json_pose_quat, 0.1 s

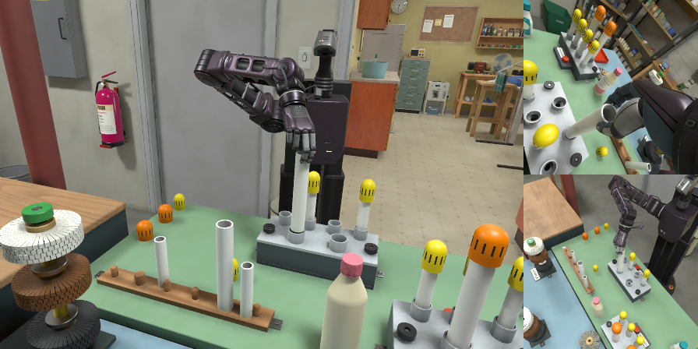R 499 -78 1191, 1 2 -100, 95 30 2, 27, tips 15 18 104, 20 58 105, 5 57 105, -9 36 47, -18 35 43. Base. Camera 1281 -122 1451, -93 -6 -37, -8 100 3
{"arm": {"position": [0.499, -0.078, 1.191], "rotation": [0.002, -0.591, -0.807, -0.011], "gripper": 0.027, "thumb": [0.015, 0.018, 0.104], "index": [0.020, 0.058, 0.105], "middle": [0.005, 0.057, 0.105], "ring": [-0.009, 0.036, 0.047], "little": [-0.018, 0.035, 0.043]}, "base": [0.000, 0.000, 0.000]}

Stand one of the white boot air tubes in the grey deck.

{"arm": {"position": [0.499, -0.078, 1.185], "gripper": 0.012, "thumb": [0.015, 0.039, 0.098], "index": [0.019, 0.047, 0.102], "middle": [0.005, 0.048, 0.102], "ring": [-0.009, 0.037, 0.047], "little": [-0.018, 0.034, 0.044]}}
